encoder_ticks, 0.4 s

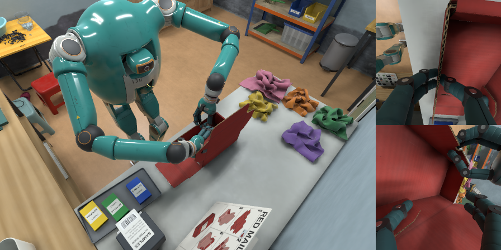R joints 63 37 -46 73 105 -57 -81, 556 0 865, 4 82 -58, -30 56 77, 98, tips 0 -57 145, 12 58 147, -12 57 147. L joints 77 48 -69 101 -97 71 64, 451 62 834, -2 -27 -96, 100 -6 0, 0, tips 0 7 145, 12 -6 146, -12 -8 146. Torso joints 463. Base. Camera 823 -436 1633, -41 45 -79, 72 69 2
2769,2467,1526,2878,3245,1395,1124,98,0,-57,145,12,58,147,-12,57,147,2923,2597,1264,3202,941,2852,2774,0,0,7,145,12,-6,146,-12,-8,146,463,0,0,2048

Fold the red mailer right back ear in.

2733,2566,1526,3009,3270,1414,1259,97,0,-58,146,12,57,146,-12,58,146,2921,2596,1261,3200,938,2851,2775,0,0,-12,134,12,7,139,-12,8,138,463,0,0,2048
